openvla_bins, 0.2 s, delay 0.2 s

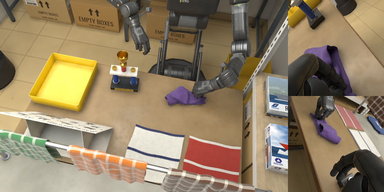R -4 -254 1398, 2 59 81, 49 70 -52, 31, tips 15 24 124, 24 70 125, 6 70 125, -10 40 66, -22 39 60. L 292 -8 1379, -3 54 84, 98 17 -7, 0, tips 15 -38 125, 26 -47 124, 6 -49 126, -10 -40 62, -21 -40 56. Base. Camera 1173, 1 -54 -84

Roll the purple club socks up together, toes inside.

128 128 128 128 128 128 82 128 128 128 128 128 128 128 128 128 128 128 128 128 128 128 127 128 128 128 128 128 0 128 128 128 128 129 128 128 128 128 128 128 127 128 127 127 128 128 128
